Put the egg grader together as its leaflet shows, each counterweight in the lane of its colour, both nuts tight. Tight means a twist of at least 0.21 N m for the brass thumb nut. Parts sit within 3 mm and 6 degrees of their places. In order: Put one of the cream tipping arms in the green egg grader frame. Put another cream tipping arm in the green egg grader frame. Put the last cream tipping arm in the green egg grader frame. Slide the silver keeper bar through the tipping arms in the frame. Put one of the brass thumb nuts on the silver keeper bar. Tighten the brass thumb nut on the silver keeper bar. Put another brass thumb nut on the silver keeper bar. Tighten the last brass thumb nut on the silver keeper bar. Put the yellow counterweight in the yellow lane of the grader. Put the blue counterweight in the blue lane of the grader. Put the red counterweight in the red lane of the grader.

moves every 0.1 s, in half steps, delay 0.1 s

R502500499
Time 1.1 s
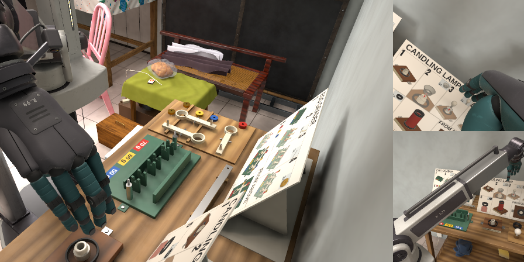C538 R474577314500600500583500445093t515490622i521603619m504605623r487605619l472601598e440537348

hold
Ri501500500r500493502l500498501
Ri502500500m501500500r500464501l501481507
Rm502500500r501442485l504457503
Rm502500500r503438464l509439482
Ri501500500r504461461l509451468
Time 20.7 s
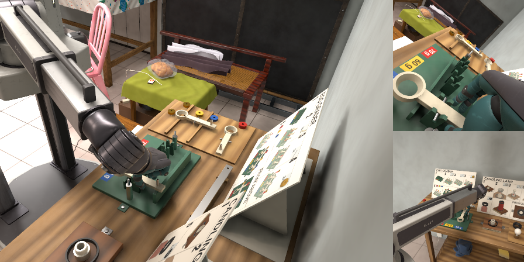C538 R486650388497600504546497589030t515525622i524572624m506568623r492529571l482531563e462598378

Ri500497499
Ri500496499l500501502
Rr500501502l500500504
hold
Rl500500502
Rl500500501
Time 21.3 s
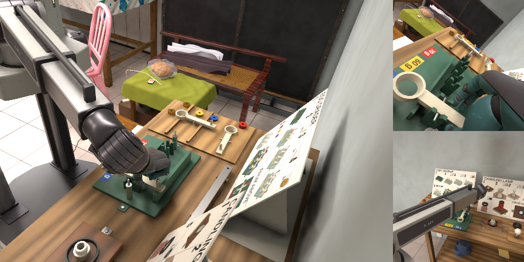C538 R486650388497600504546498589028t515526622i524569623m506568623r491531578l482532570e462598378

R502486499t500497500i500503500m500504500
R503460501497500497500t500495500i500505500m500505500
R511440522494500496500t500496500
R525438553494500496500
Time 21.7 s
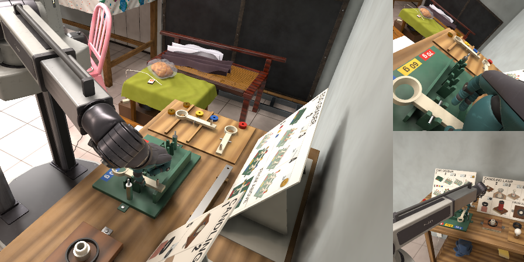C538 R487643389499600502546499589036t515522622i524573623m506573623r491532578l482532570e462592381

R543454582495500498500
R555478603
R560494614
R560500616
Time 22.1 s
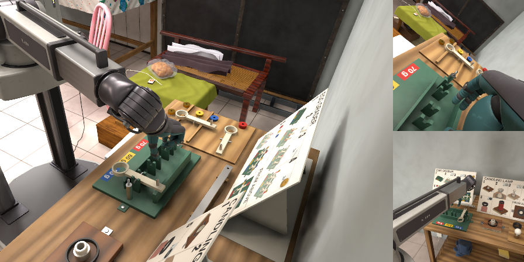C538 R498637409500600499546501589037t515522622i524574623m506573623r491532578l482532570e470586400

R561500618
R563500617
R563502617
R563502617
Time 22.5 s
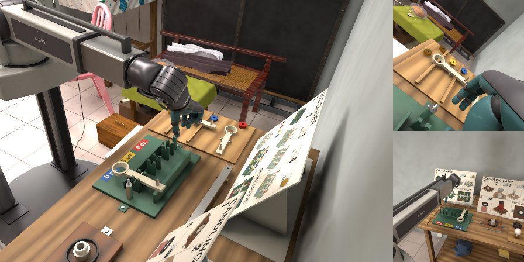C538 R510637434499600499546501589037t515522622i524574623m506573623r491532578l482532570e480586421

R563500617504498499500
R562500615
R557510609
R550530594
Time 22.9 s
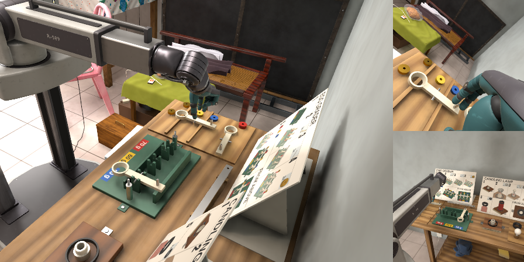C538 R523637458499600500545501589037t515522622i524574623m506573623r491532578l482532570e490587441

R537544567
R519548533
R505538509
hold
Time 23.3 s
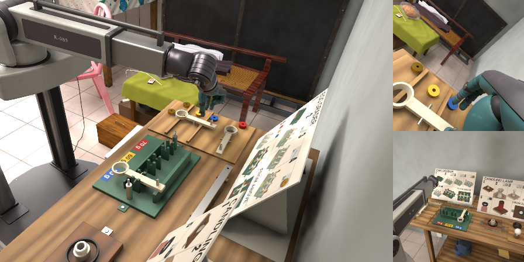C538 R527646468499600500545500589037t515522622i524574623m506573623r491532578l482532570e494594448

hold
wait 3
R500500496
hold
hold
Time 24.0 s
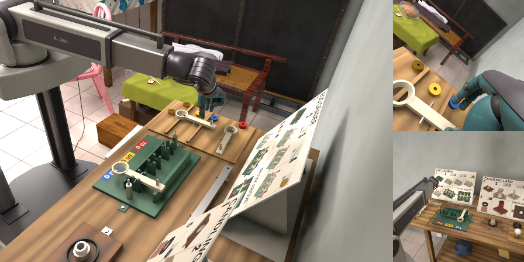C538 R527647467500600500545500589037t515522622i524574623m506573623r491532578l482532570e494594448

hold
R499518498
R497534499
R497540499
R497536499
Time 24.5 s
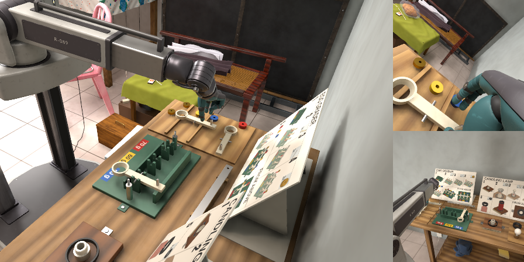C538 R527651468500600500545500589037t515522622i524574623m506573623r491532578l482532570e494599448

R499530498
R501522497
R499512498
R499504498
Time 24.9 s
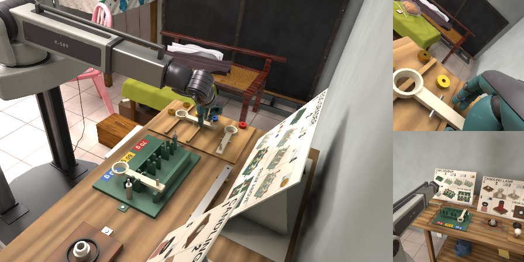C538 R527657468500600500545500589037t515522622i524574623m506573623r491532578l482532570e494603448

R499502498
hold
Rt501503500i500499500m500499500
Rt501506500i500495500m500496500
R499502498500500500500
Rt501506500i500495500m500496500
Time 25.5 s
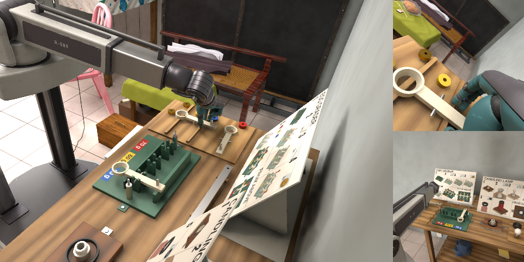C538 R527657467500600500545500589031t514524622i524570623m506570623r491532578l482532570e494603448

Rt501506500i500495500m500496500
R501502497i500495500m500496500
Rt500506499i500495500m500496500
Rt500506499i500495499m500496500
